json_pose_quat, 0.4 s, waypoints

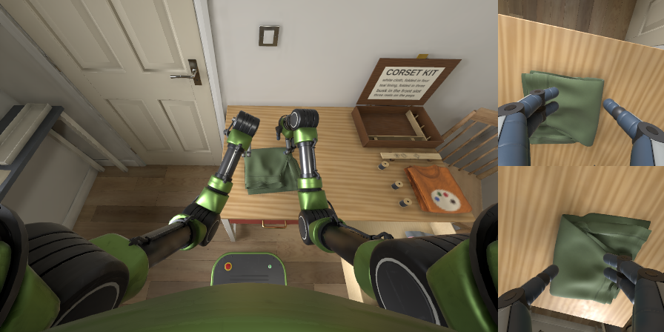R 618 -149 942, -1 0 -100, -91 -41 1, 65, tips 0 -41 145, 12 40 146, -12 40 146. L 604 22 942, 0 0 -100, 100 8 0, 65, tips 0 42 145, 12 -40 146, -12 -40 146. Base. Head 0 60. Camera 101 10 1647, 50 -1 -87, 0 -100 1
{"right": {"position": [0.618, -0.149, 0.942], "rotation": [0.002, 0.838, -0.545, -0.002], "gripper": 0.065, "thumb": [0.000, -0.041, 0.145], "index": [0.012, 0.040, 0.146], "middle": [-0.012, 0.040, 0.146]}, "left": {"position": [0.604, 0.022, 0.942], "rotation": [0.001, 0.678, 0.735, 0.000], "gripper": 0.065, "thumb": [0.000, 0.042, 0.145], "index": [0.012, -0.040, 0.146], "middle": [-0.012, -0.040, 0.146]}, "base": [0.000, 0.000, 0.000], "head": [-0.001, 1.048]}

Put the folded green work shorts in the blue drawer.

{"right": {"position": [0.619, -0.157, 0.941], "rotation": [-0.002, 0.838, -0.545, -0.004], "thumb": [0.000, -0.042, 0.145], "index": [0.012, 0.041, 0.146], "middle": [-0.012, 0.041, 0.146]}, "left": {"position": [0.604, 0.015, 0.942], "rotation": [-0.002, 0.678, 0.735, 0.003], "index": [0.012, -0.041, 0.146]}, "base": [0.000, -0.002, 0.000], "head": [0.001, 1.047]}
